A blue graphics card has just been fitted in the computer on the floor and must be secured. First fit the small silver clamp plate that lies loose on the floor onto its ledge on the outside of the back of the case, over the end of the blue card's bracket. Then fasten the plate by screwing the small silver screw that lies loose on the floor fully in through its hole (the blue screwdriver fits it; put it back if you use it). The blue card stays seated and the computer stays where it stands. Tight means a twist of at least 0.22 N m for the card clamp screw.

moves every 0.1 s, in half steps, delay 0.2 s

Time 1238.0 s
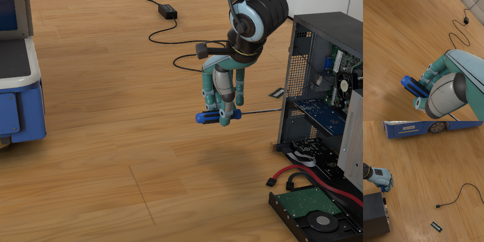C529 R524621479509599491466511593018t518539648i525575649m505574649r484572645l467570630e472472463

R495500511451498484500
R495502511451500484500
R498502511451500484500
R498502511453500485500
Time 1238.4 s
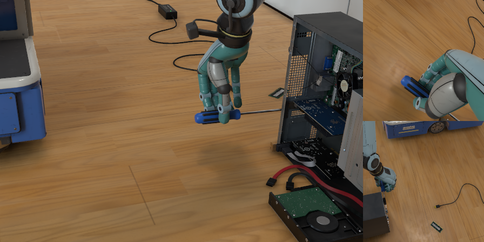C529 R523621479517591463467541585018t518539648i525575649m505574649r484572645l467570630e475461476

R500504512453500485500
R499504513453500485500e481514577
R499506513453500485500
R498506511451500484500
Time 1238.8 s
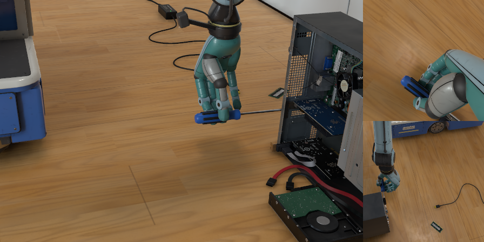C529 R523621479524578442471563572018t518539648i525575649m505574649r484572645l467570630e475460487

R500506507451500484500
R500508507449500483500
R501508506449498483500
R501508506449498483500
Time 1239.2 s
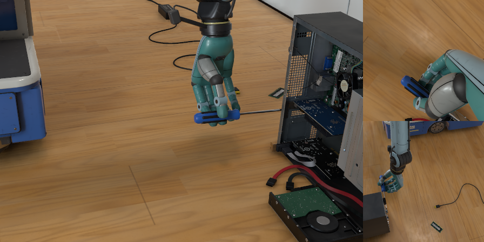C529 R523622480529560425477580555018t518539648i525575649m505574649r484572645l467570630e468467498

R501508506449498483500
R500508504449500483500
R501508503448500482500
R501510503449500483500
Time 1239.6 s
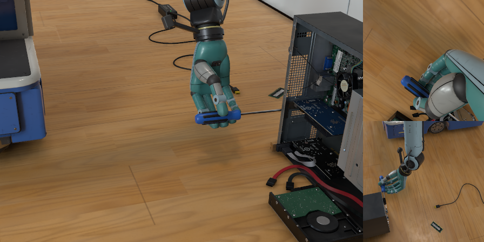C529 R523622480533536413483593532018t518539648i525575649m505574649r484572645l467570630e460480506

R502510504449498483500t499520493i500490497r501495498
R501506503462498486500
hold
hold
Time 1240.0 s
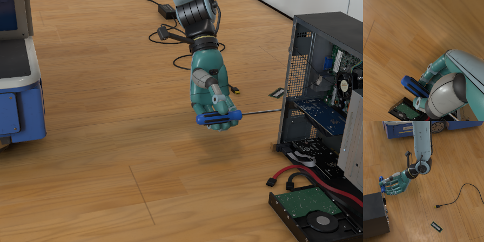C529 R524623481535511407491599508018t518539648i526575649m505574649r485572645l467570630e453497511

hold
R498500499497500501500
hold
hold
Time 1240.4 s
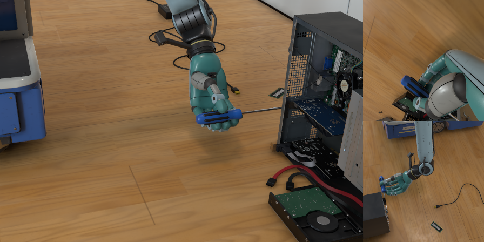C529 R524622481536506407494600503018t518539648i526575649m505574649r485572645l467570630e451500512

hold
R503500499
R504502498
hold
hold
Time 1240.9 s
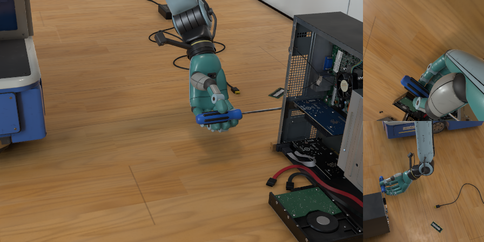C529 R524622480536505407493600503018t518539648i526575649m505574649r485572645l467570630e451500512

hold
R500500500
hold
hold
R501500503
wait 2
Rt500520493r500496499
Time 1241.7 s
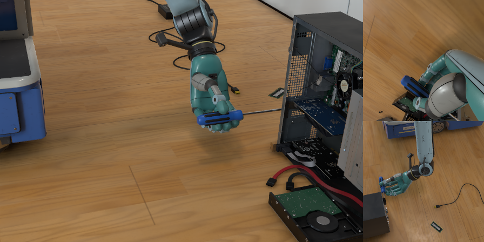C529 R524623480536505407493600503018t518539648i526575649m505574649r485572645l467570630e451501511

R500500500
hold
hold
R500500500
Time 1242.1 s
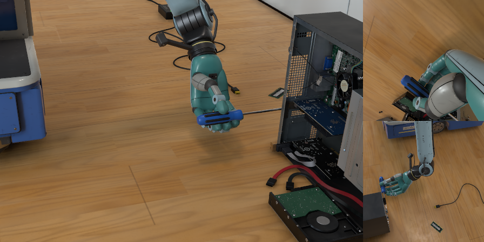C529 R524623481536505407493600503018t519539648i526575649m505574649r484572645l467570630e451501511

R500502500
hold
hold
hold
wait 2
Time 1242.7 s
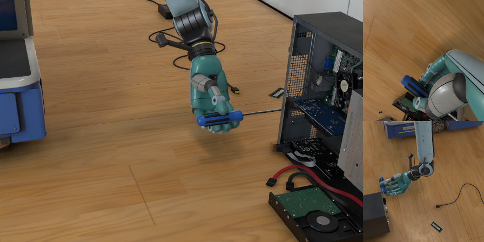C529 R524623481536505407493600503018t519539648i526575649m505574649r484572645l467570630e451502511

R502498501
R503498502
R507498504
hold
R506498501502498501500
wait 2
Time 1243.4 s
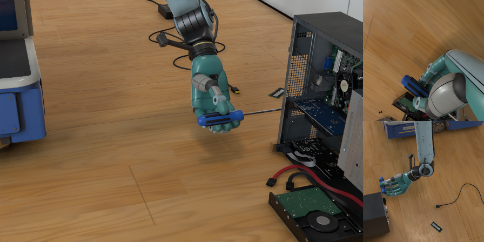C529 R524623481535505407493600503018t519539648i526575649m505574649r484572645l467570630e451502511

R503496502500500500500
hold
hold
hold
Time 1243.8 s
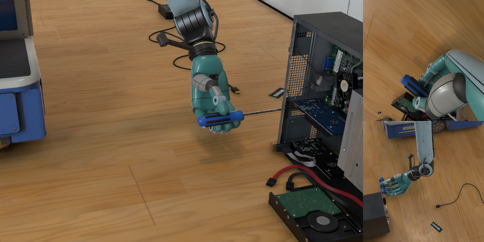C529 R525623481536506407492600503018t520539648i526575649m505574649r484572645l467570630e451501511

R505498508500506500500t498519494i499489497r501495498
R503496514502510501500
R503494514511510502500
R504492509521506504500
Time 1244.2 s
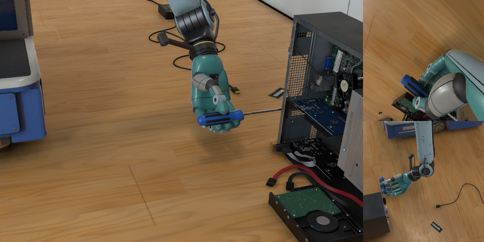C529 R524623481534506406492600503018t519539648i526575649m505574649r485571645l467570630e451502512

R505490503531502507500
R506488499535498508500
R507488485526490507500
R510490473514480504500
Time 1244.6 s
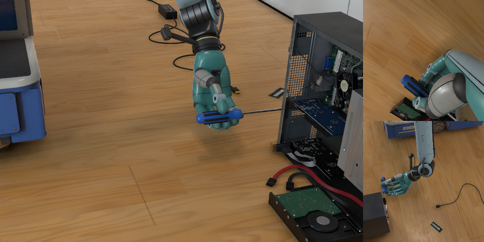C529 R524623482531519407489598516018t519539648i526575649m505574649r485571645l467570630e455493511

R509496475497480498500
R507500485483486494500t497520494r500496498
R505504496471494489500
R505506503468498487500
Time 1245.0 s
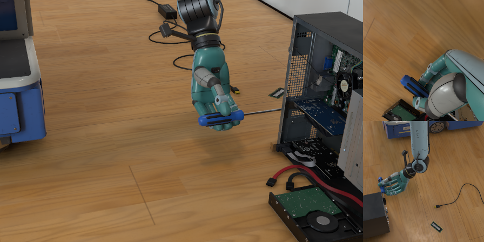C529 R525622479539522410486597518018t519539648i526575649m505574649r485572645l467570630e456488508

R504504517474510489500
R500502531485518493500
R501496529503520499500t497519493r501497499e515506518
R502492520520512505500
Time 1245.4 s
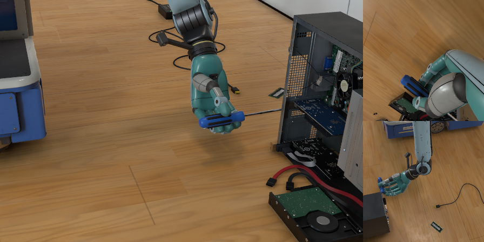C529 R525623480536507407492600504018t519539648i526575649m505574649r484572644l467570630e452500511

R504490509531506507500
R505490503535500508500
R507498493528494501500
R507504485519490493500
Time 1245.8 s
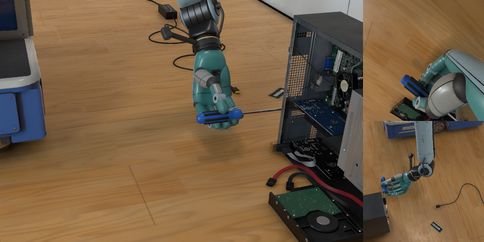C529 R524623483531519407489598516018t519539648i526575649m505574649r485572644l467570630e457492512

R506510487500490488500
R506510494484494488500
R506508499472498488500
R505506503467500489500
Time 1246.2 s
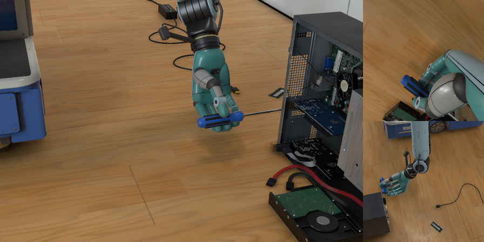C529 R525624481536522409492598520018t519539648i526575649m505574649r485572644l467570630e457489510

R504496505473500495500
R502488504481498505500
R503484502
hold
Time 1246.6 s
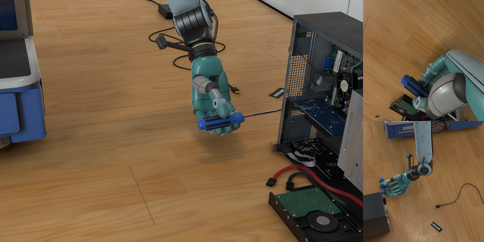C529 R525624481536507407495600505018t519539648i526575649m505574649r485572644l467570630e453500512

hold
hold
hold
R503490502497500505500
R504482505498502511500t496519494r500497499
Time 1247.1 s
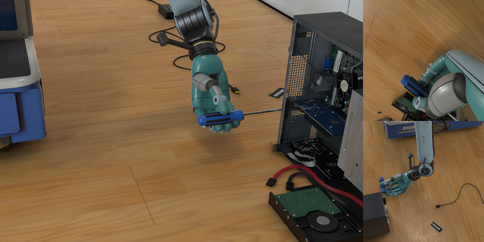C529 R525623481536506407492600503018t519539648i526575649m505574649r485572644l467570630e453500512

R505480503509502512500
R505482503520502513500
R504484500530502512500
R506488499532502508500
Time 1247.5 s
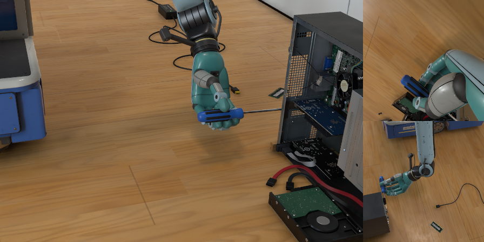C529 R525621481535510407486599506018t519539648i526575649m505574649r485572644l467570630e456495512

R505504496528500496500
R505520496521498485500
R504524498504496479500
R504520498487498480500
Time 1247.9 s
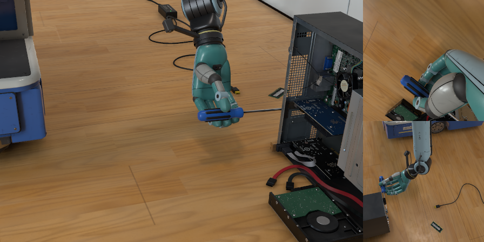C529 R525622481535524409486597521018t519539648i526575649m505574649r485572644l467570630e460486510

R503514502473500483500
R505506503468500487500
R503490507471500501500
R502474508480502513500
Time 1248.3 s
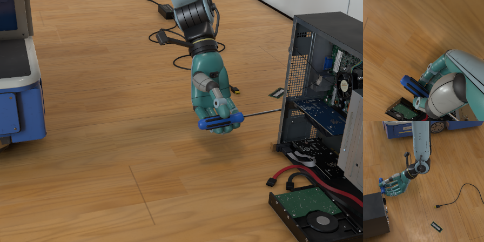C529 R525624480536513408494599511018t519539648i526575649m505574649r485572644l467570630e455495511

R503470507497502520500
R504474505515502518500
R506482501528502515500
R506488499533502511500
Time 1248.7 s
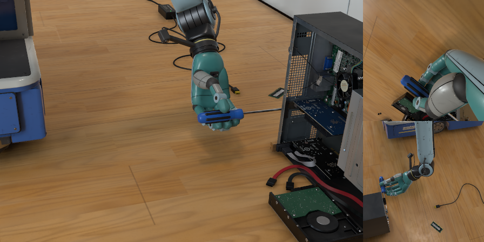C529 R525621481535510407487599506018t519539648i526575649m505574649r485572644l467570630e456495512

R505504496530500497500
R505518496521498485500
R502524497504498479500
R504520498487498480500
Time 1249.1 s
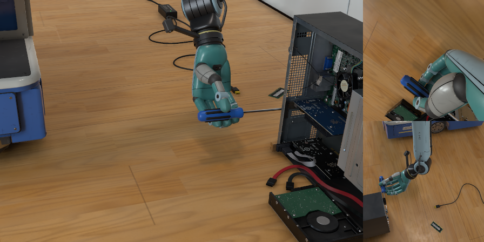C529 R525622481535525410486597521018t519539648i526575649m505574649r485572644l467570630e460485510

R503514502473498483500
R503506502467500489500
R503490507471500501500
R503474507479502515500
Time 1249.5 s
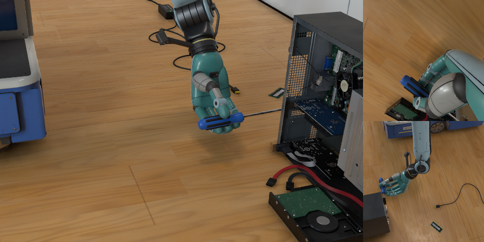C529 R525624480537513408494599512018t519539648i526575649m505574649r485572644l467570630e455495511

R503470507497502520500
R504474505515502518500
R505482503528502515500
R506488499534502509500
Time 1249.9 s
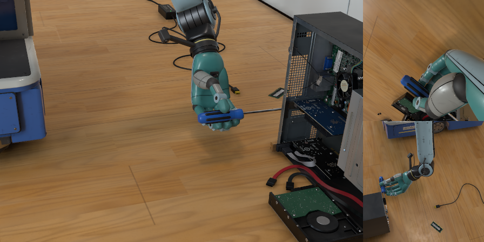C529 R525621481535510407487599506018t519539648i525575649m505574649r485572644l467570630e456495512

R505504496530500497500e515448476
R503518495519498484500e492484479
R502524497502498478500
R504520498485498479500
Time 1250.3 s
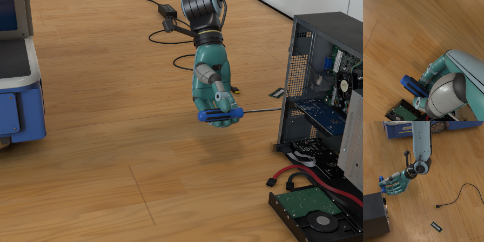C529 R525622481535525410486597521018t519539648i526575649m505574649r485572644l467570630e460485510

R503514502473500483500
R503508502468500487500
R504496505472500497500
R501488506481500505500
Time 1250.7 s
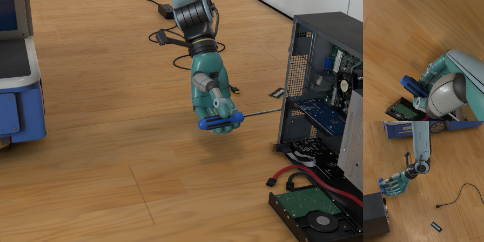C529 R525624480537512408495599511018t519539648i526575649m505574649r485572644l467570630e454495511

R502486504
R502488504
R503494502499500502500
hold
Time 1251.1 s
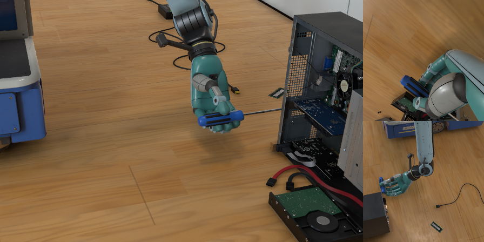C529 R525623480536506407493600503018t519539648i526575649m505574649r485572644l467570630e453500512

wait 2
R502506504501502494500
R503510507505502491500
R504510505513502494500
R505502503523500500500
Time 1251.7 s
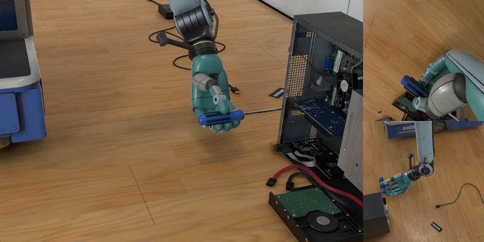C529 R525623481536506407494600504018t519539648i526575649m505574649r485572644l467570630e453500512

R504494500532498506500
R504488500534498509500
R505476496524498517500t496520493r500498499
R506468494509496524500
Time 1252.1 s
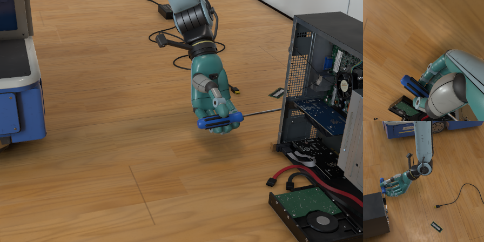C529 R524624481536516408494599515018t519539648i526575649m505574649r485572644l467570630e456492510

R506472494491496518500
R506484499477496507500
R504498500469498497500
R503504502467498489500
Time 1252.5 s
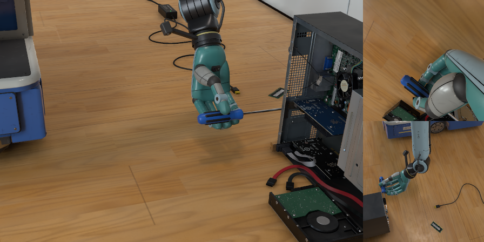C529 R525621480535524410484597519018t519539648i526575649m505574649r485572644l467570630e460486510

R503516507477502481500
R501526510491504476500
R502522508509504482500
R503510507523500493500
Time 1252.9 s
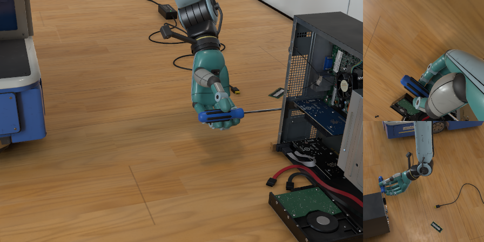C529 R525622480536508407489599504018t518539648i526575649m505574649r485572644l467570630e454498512

R503498502532498501500
R504490500534498509500
R505476496524496517500
R506468494509496524500
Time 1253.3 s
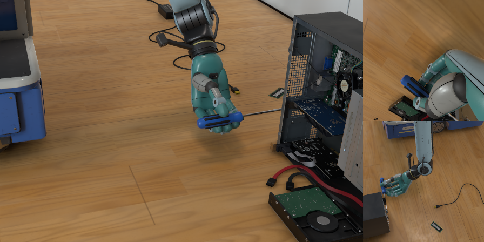C529 R524624481536516408494599515018t519539648i525575649m505574649r485572644l467570630e456491511

R506472494491496518500
R507484497477498507500r500499500
R504498500469498497500
R503506502467498489500
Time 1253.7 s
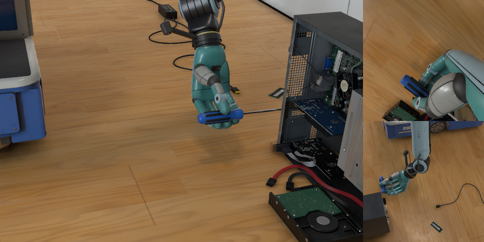C529 R525621480535524410483597519018t518539648i526575649m505574649r485572644l467570630e460486510

R503516507477500481500e452588510
R501526510490504475500
R502522508509504482500
R503510507524502491500
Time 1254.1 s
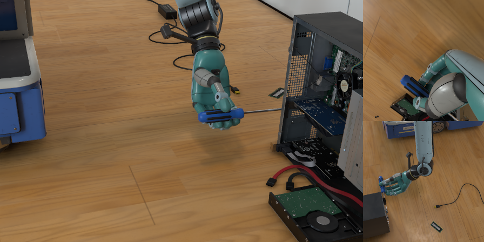C529 R525622480536508407489599505018t519539648i526575650m505574649r485573644l467570630e454499512

R503498502532498501500
R504490500534498509500
R505476496524496517500
R506468494509494524500
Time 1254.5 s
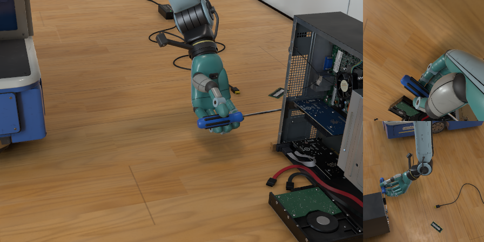C529 R524624481535516408494599515018t518539648i526575650m505574649r485573645l467570630e455492510

R506472494491496518500
R507484497477496507500
R504498500469498497500
R503504502466498491500
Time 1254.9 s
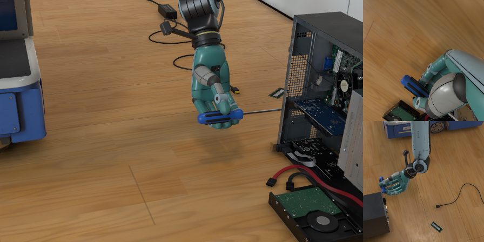C529 R525621480535524410484597519018t518539648i526575650m505574649r484573645l467570630e459487510

R501510506475500487500
R501514506486500484500
hold
R502506504498500492500
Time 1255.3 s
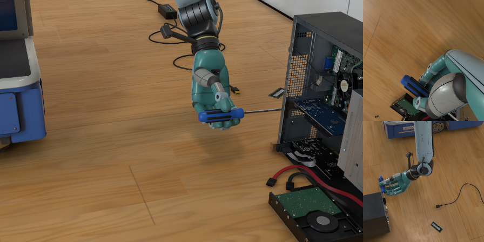C529 R525621480536508407488599504018t518539648i526575650m505574649r485573645l467570630e454498512

hold
hold
hold
R506496494499494502500
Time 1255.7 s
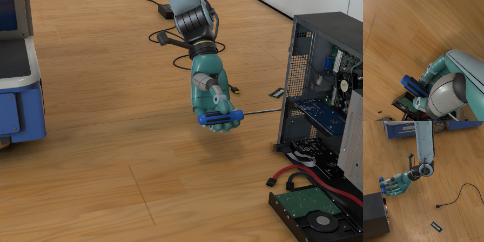C529 R525622481536506407492600503018t518539648i525575650m505574649r484573645l467570630e453500512

R506494490501490506500
R506492487509490508500
R505490491521494511500
R505488496530498512500
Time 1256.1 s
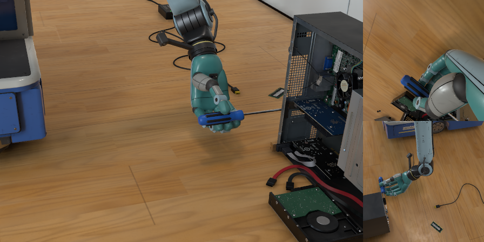C529 R525622480539507408490599503018t518539648i525575650m505574649r484573645l467570630e454498511

R504488500533502511500
R502496513528510503500
R500504523517518496500
R501510524499518490500
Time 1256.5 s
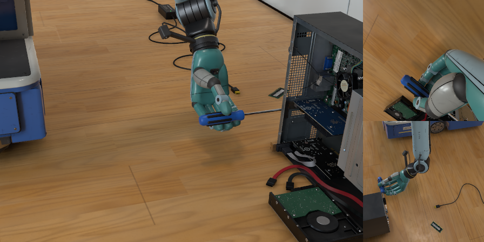C529 R525622480538523410485597518018t518539648i526575650m505574649r484573645l467570630e459486509

R503510518483514490500
R504510509471506489500
R502506504466500491500
R504498490473490495500
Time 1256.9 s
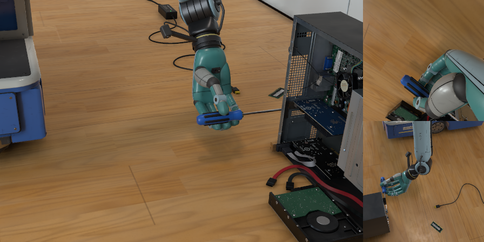C529 R524623482531517407491598515018t518539648i526575650m505574649r484573645l467570630e456493511

R504490479483480504500
R505486477502480508500
R503486483518486513500
R502488492528494512500
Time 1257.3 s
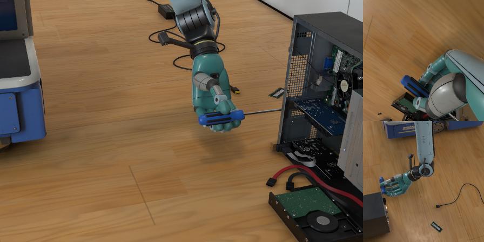C529 R525622480538507408491600504018t518539648i525575650m505574649r484573645l467570630e454498512

R501490498533500511500
R500498512527510505500t498520493i500488496r500498499
R497506524518520497500
R497512524500520493500
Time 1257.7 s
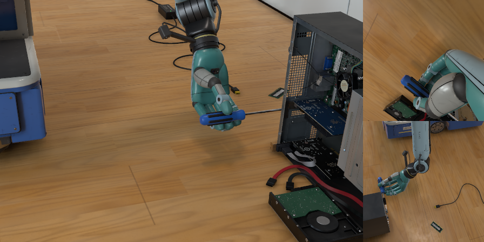C529 R525622480539523411485597518018t518539648i526575649m505574649r484573645l467570630e459486509

R498512518483514490500
R499512509471506489500
R501508503466500491500e451600514
R502500489472490497500
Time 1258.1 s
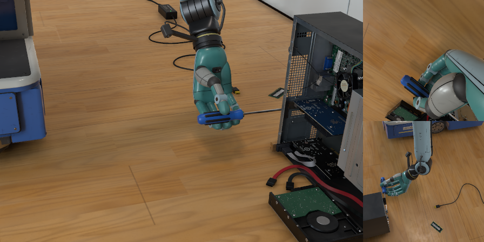C529 R525623482532518407491598516018t518539648i526575649m505574649r484573644l467570630e457493511

R502490478482480503500
R502486478502480508500
R502486485519486512500
R502488492529494513500
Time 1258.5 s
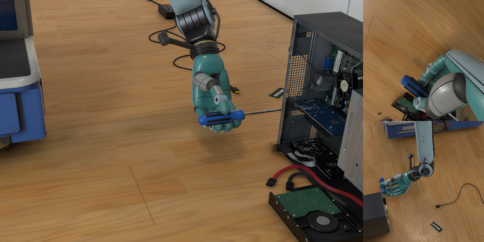C529 R525622480538507408491600504018t518539648i526575649m505574649r484573644l467570630e453498511

R502490497532500513500
R500488507525508513500
R499490516513516510500
R498494518495516504500
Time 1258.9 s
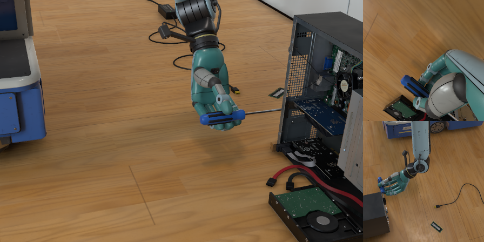C529 R525621479539523411485597518018t518539648i526575649m505574649r484573644l467570630e459486509

R499500513479510499500
R499506509469504493500
R500508504466500491500
R500512500475496487500
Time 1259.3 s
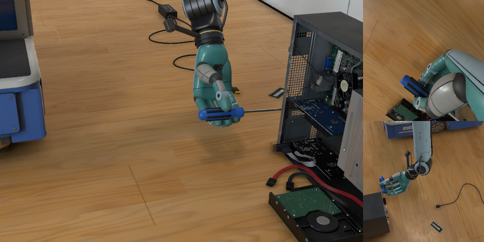C529 R525621481533518407485598513018t518539648i526575649m505574649r484573644l467570630e458491511

R500514496487494487500
R500512496496494488500
Rt499520493
R500504500
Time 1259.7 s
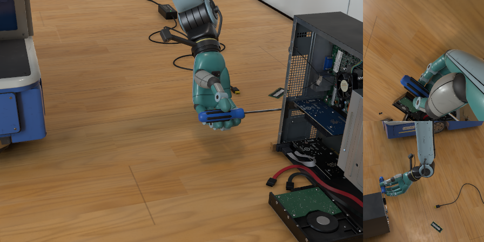C529 R525622481535506407491600503018t518539648i526575649m505574649r484573644l467570630e453500512

hold
hold
R500498500510500504500
R500494500519500507500
